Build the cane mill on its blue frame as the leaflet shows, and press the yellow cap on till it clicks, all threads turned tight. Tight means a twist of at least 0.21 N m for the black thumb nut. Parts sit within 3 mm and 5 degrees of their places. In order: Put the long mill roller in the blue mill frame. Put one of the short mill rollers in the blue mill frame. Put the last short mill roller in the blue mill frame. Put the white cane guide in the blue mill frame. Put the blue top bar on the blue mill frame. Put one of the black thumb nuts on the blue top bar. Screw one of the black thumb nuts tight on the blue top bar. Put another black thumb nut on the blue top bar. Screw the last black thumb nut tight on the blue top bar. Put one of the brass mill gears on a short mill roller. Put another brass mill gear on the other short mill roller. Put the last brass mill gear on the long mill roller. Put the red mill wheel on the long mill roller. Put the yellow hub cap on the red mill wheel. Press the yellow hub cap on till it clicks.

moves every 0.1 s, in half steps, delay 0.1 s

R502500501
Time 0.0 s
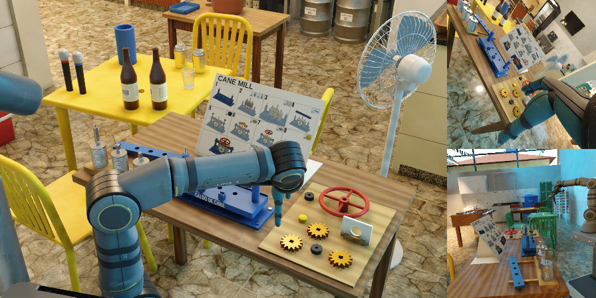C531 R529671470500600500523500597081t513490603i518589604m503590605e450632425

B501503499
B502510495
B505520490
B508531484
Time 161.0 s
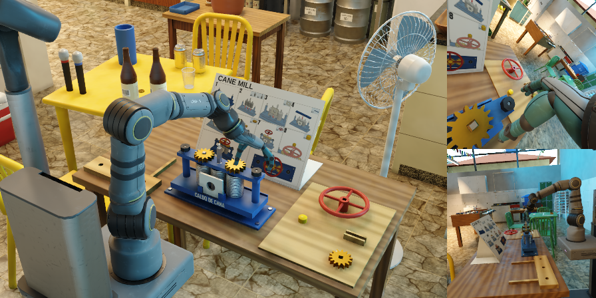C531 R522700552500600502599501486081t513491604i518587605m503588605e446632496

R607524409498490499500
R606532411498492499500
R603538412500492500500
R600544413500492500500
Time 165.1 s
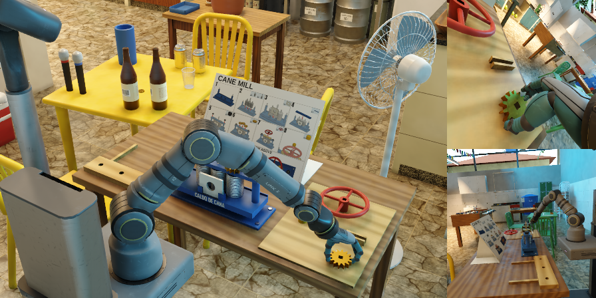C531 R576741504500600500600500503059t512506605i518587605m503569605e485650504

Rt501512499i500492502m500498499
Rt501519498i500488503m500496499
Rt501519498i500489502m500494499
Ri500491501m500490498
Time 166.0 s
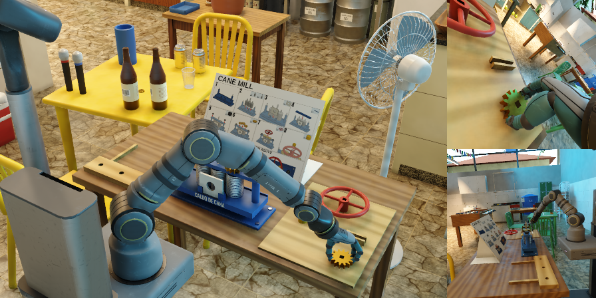C531 R576740504500600500600500503046t513513604i517574607m504569605e485649504

R460432533500482500500
R440422550500472500500
R424416564500462500500
R414414572500458500500
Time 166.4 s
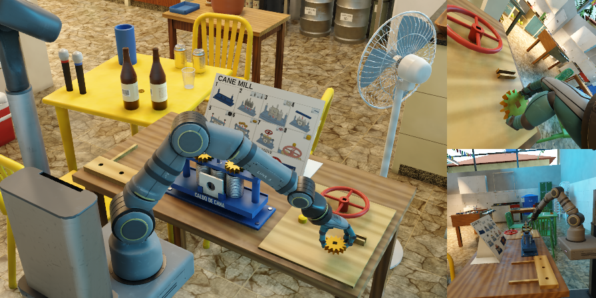C531 R568729511500600500599500516046t513513604i517574607m504569605e475642502

R410414577500456500500
R407414578499456502500
R407416578499454502500
R406416579501454503500
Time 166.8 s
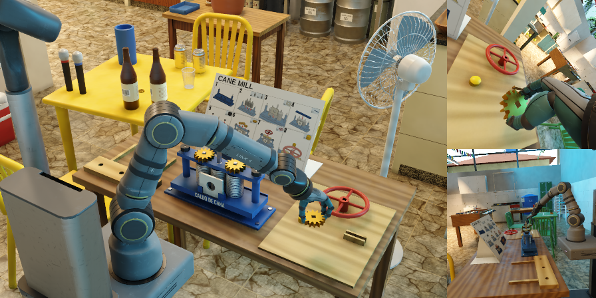C531 R554716523500600500592500539046t513513604i517574607m504569605e461635500

R405420581502454501500
R403424582502452501500
R403428582500452500500
R401432586499450502500
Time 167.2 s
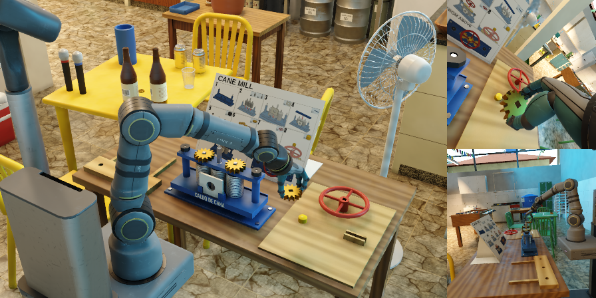C531 R539704536501600500579500561046t513513604i517574607m504569605e449632498

R399438585499450502500
R397444588501450503500
R397450588502450501500
R397454588502450501500
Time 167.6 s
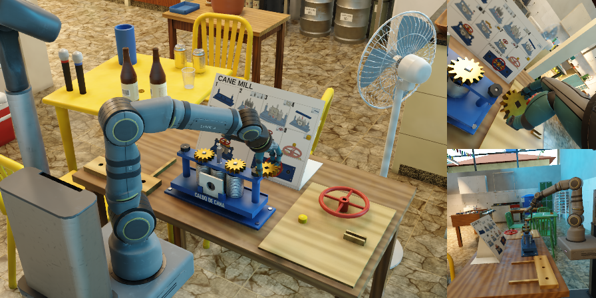C531 R523695550500600500561500580046t513513604i517574607m504569605e440632495

R397456588500450500500
R397458588500450500500
R398460586501450503500
R406468579501454503500
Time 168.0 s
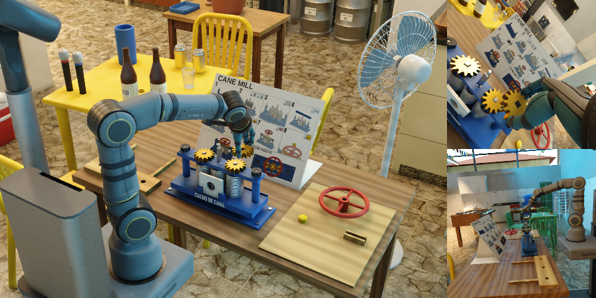C531 R507688564501600500537500593046t513513604i517574607m504569605e437632494

R419480568501460503500
R439498552500470500500
R459512535500480500500
R479518518500488500500
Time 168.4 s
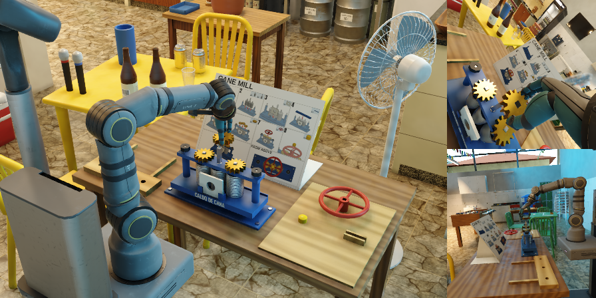C531 R496687573500600500519500598046t513513604i517574607m504569605e437632494

hold
hold
R500502500
R502500501502500501500
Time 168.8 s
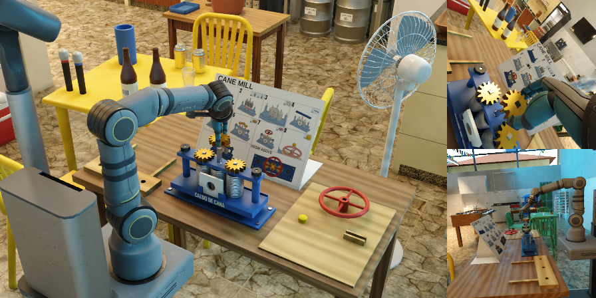C531 R495689574500600500516500599046t513513604i517574607m504569605e437632495

Rt499517497i501496500m499486498
R502498501
hold
hold
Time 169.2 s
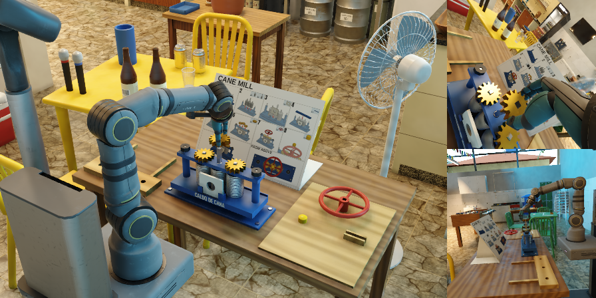C531 R495689574500600500516500599044t512514604i517573607m503568606e437632495

R501500498499504502500t502517497i500496500m500490498
R501502498500506504500
R501506498500506504500
R500510500
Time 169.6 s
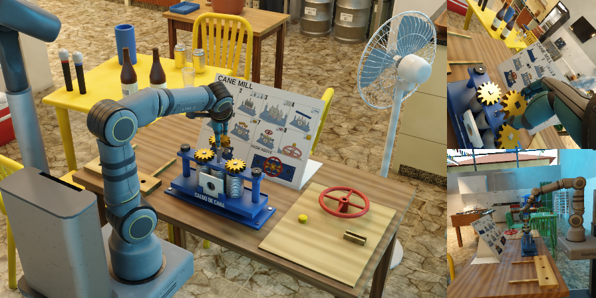C531 R495689574498600500518500598044t513514605i517573607m503569606e437632495

R502512501
R500514500
R500514500
R500516500
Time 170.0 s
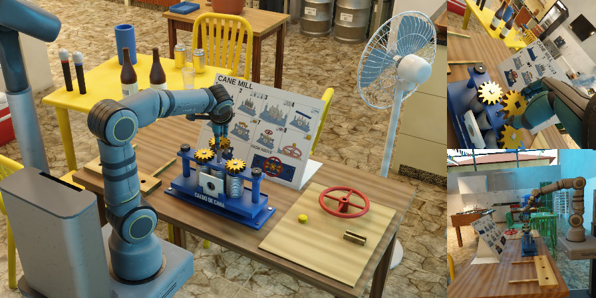C531 R495692574498600500519500598044t514514605i517573607m503569606e438632495

R502514501
R502514501
R503514499
R501514498
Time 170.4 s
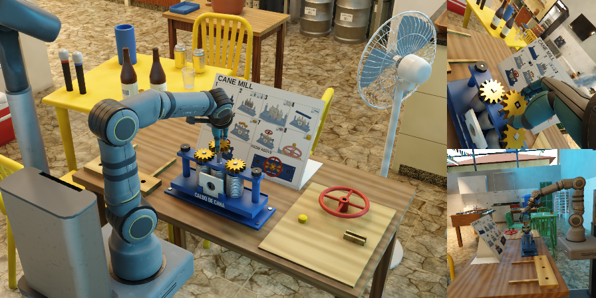C531 R495694574498600500519500598044t514514605i517573607m503569606e438632495

R503514499
R500514500
R502514501
R500514500
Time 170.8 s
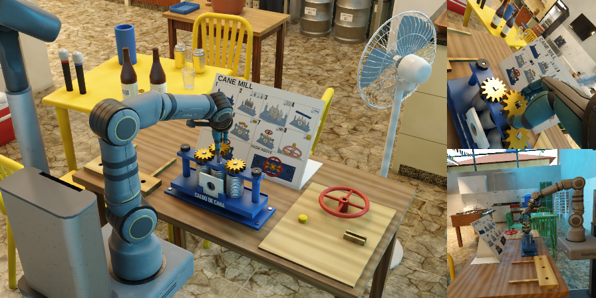C531 R495697574498600500519500598044t514514605i517573607m503569606e439632495

R502514501
R500514500
R502514501
R500514500
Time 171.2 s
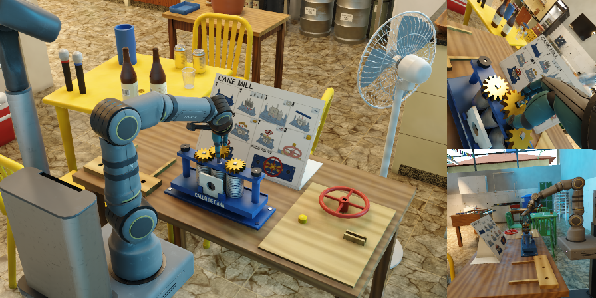C531 R495699574498600500519500598044t514514605i517573607m503569606e439632496

R503514499
R501514498
R503514499
R500514500
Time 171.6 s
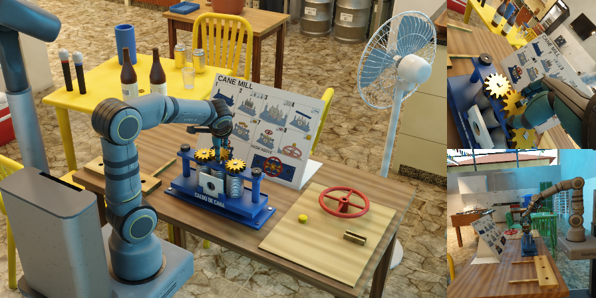C531 R495702574498600500519500598044t514514605i517573607m503569606e440632496

R500514500
R500514500
R500514500
R500514500
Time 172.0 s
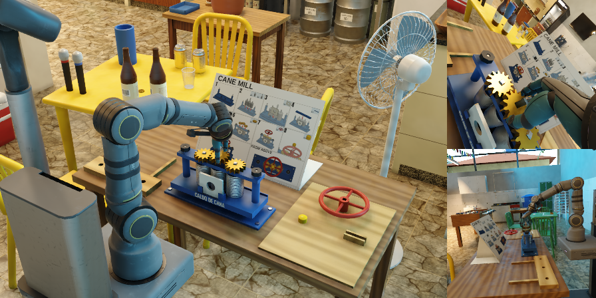C531 R495704574498600500519500598044t514514605i517573607m503569606e440632496

R502514501
R503514499
R503510499
hold
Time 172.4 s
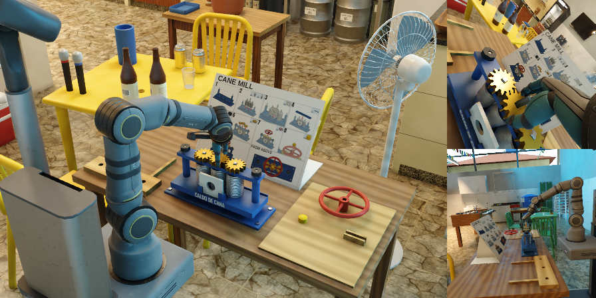C531 R495707574498600500519500598044t514514605i517573607m503569606e441632497

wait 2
R500502500t500511498i501498500m500494499
Rt499497501i501503500m500503500
Rt499485500i501507498m500511499
Rt499483499i501507498m500512499
Rt499484498i500506498m500511499
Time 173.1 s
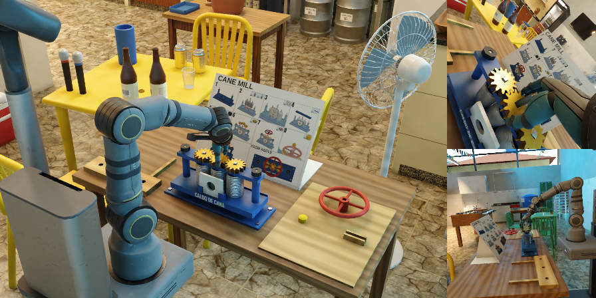C531 R495707574498600500519500598057t513507605i518577606m503575606e441632497

R502496501t500493500i500503500m500505500
R502490501t500498500m500501500
R502474501
R506458501500502500500
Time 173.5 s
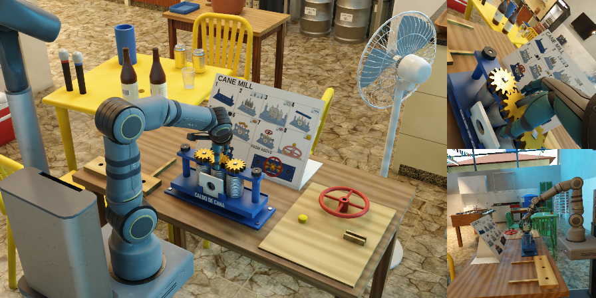C531 R495706574498600500519500598073t513496604i518582605m503582605e441632497

R529452497500510500500
R556456493500520500500
R590468488500532500500
R616480486498540499500
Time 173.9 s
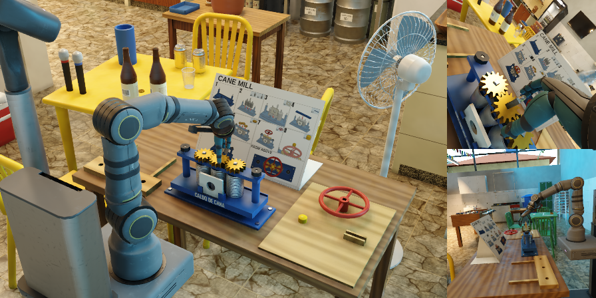C531 R499699573498600501525500597072t513497604i518582606m503582605e441632497

R630490485498546499500
R637498484498548499500
R637504484501548498500
R638512482499550497500
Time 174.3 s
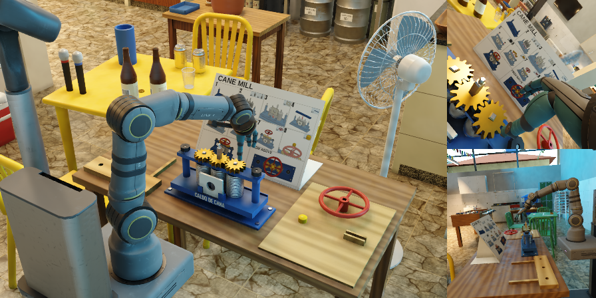C531 R519698571498600500547501588072t513497604i518582606m503582605e450633502

R638520482499550497500
R637528484499548497500
R635536485499548497500
R633546484499548497500
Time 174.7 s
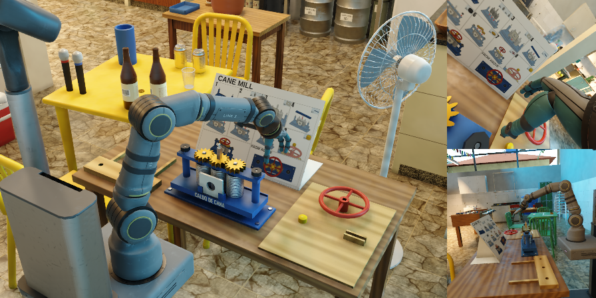C531 R541701568498600500569501572072t513497604i518582606m503582605e462636508

R630554485499546497500
R627560486499546497500
R626564485499544497500
R622568487499544497500
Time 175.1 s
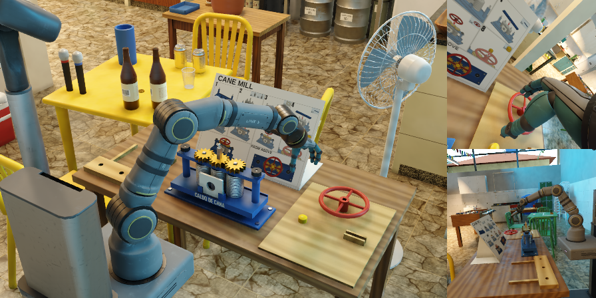C531 R561709565499600500585501553072t513497604i518582606m503582605e474645516

R617572487499542497500
R612574489499540497500
R596570489499534497500
R577564491501526498500
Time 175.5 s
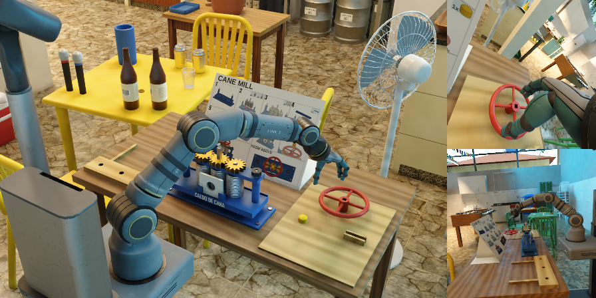C531 R580720562499600500595501532072t513497604i518582606m503582605e487659523

R552554496501518498500
R533544497501512498500
R516528499
hold
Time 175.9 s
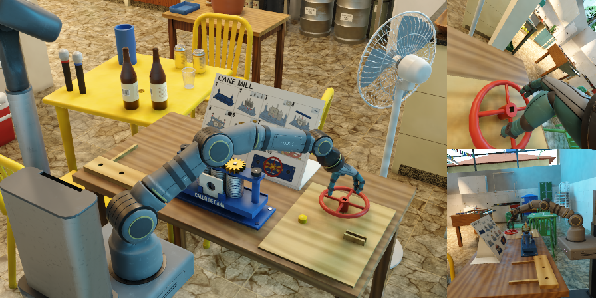C531 R588728561500600500598500522072t513497604i518582606m503582605e492668525

hold
hold
R500518500t500504500i500498500m500497500
R500534500t500509500i500493500m500491500
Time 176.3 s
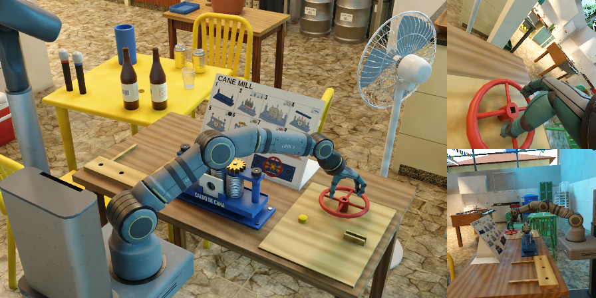C531 R589730561500600500598500521072t513497604i518582606m503582605e492668525

R500548500t500513500i500489500m500488500
R500546500t500512500i500489500m500488500
R500532500t500506500i500490500m500489500
Rt500504500i500496500m500495500
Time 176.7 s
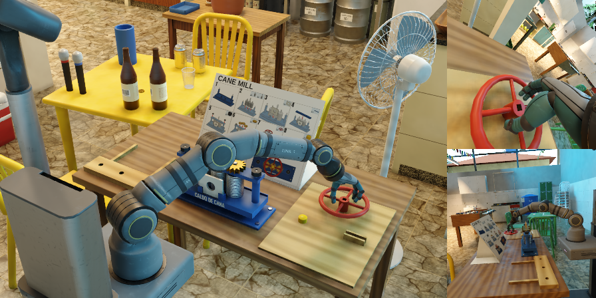C531 R589736561500600500598500521047t513510604i518570606m503569605e493671526

Rt500503500i500495500m500496500
Rt500503500
hold
Rt500509499i500493499m500496500
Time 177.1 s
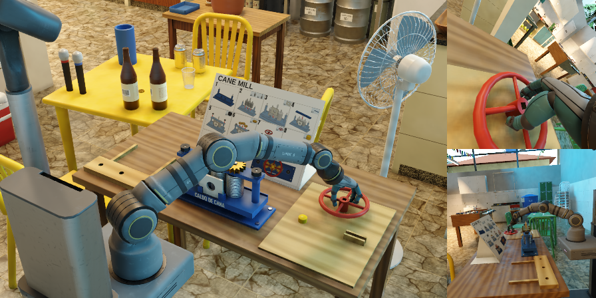C531 R589738561500600500598500521038t513513604i518564606m503564605e493671526

Rt500504500i500494500m500495500
Rt500504500i500494500m500495500
Rt500503500i500495500m500495500
Ri500494500m500495500
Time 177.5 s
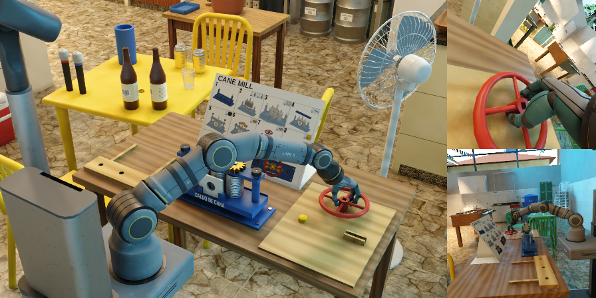C531 R589738561500600500598500521026t513519604i518557606m503558605e493671526

Rt500504500i500499500m500495500
Ri500496499m500499500
Rt501511497i500492497m500498498
R500500500t501519495i500487496m501495498
Rt502520494m501494498
Ri499487496m500493498
Rt501519494m500493498
